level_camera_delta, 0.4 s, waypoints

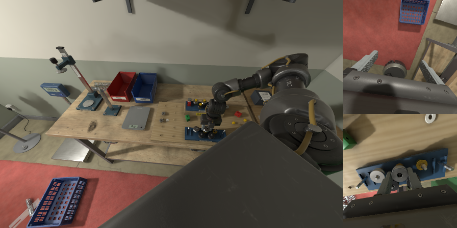R 222 631 391, -1 100 0, 100 1 -10, 39. L -868 482 -123, -2 100 2, 9 -2 100, 110. Base. Head -32 52. Camera 701, -1 78 63, 100 1 0

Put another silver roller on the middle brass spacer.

R500511500500500500489 L503506497498500499500 B500500500
